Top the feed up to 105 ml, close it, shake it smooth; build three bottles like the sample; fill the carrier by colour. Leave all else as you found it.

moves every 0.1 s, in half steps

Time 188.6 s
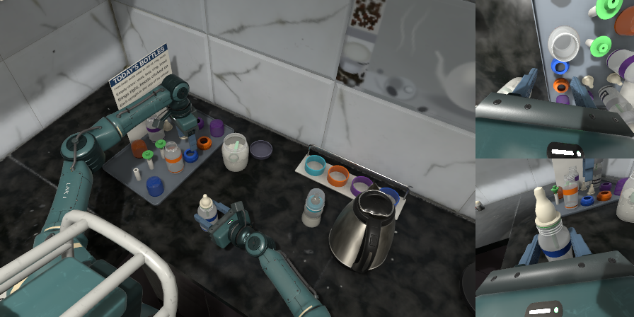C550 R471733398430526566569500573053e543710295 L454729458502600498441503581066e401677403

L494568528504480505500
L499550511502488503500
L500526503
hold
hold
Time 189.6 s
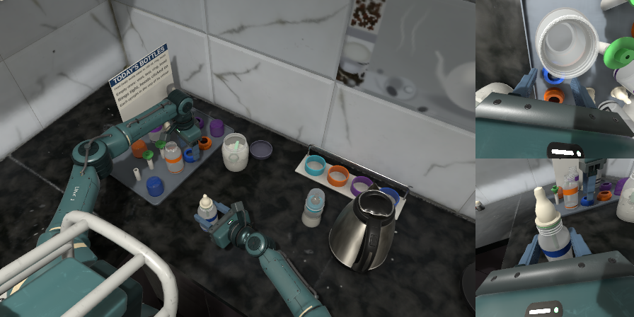C550 R471733398430526566569500573053e543710295 L454744460500600500435500576066e405683403

L503544500
L500526500
hold
hold
L500500500500500500492
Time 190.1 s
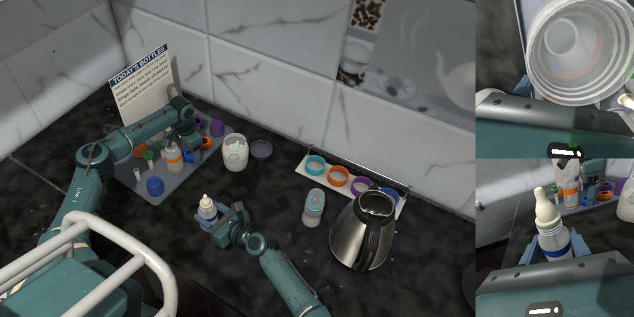C550 R471733398430526566569500573053e543710295 L454749461500600500435500576066e406686403

hold
hold
L500500500500500500492
hold
L500500500500500500492
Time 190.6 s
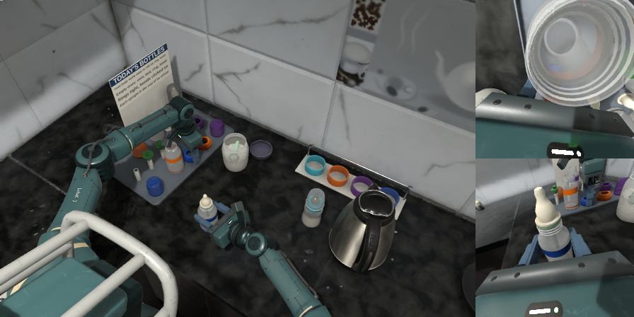C550 R471733398430526566569500573053e543710295 L454749461500600500435500576050e406686403

hold
L500500500500500500492
hold
hold
L500474500500502500500
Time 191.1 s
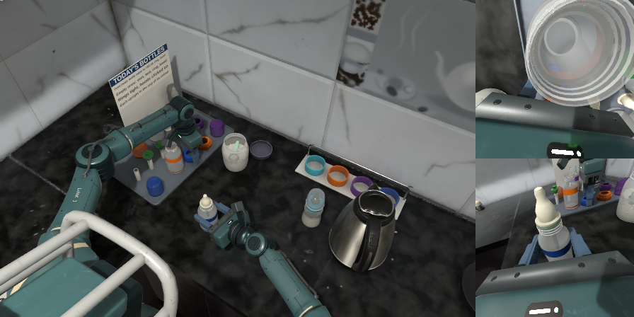C550 R471733398430526566569500573053e543710295 L454749461500600500436500576050e406686403

L499448498500506500500
L500428497500512500500
L502422493500520500500
L504420486500524500500e493464501
L505420481501528502500e488460497
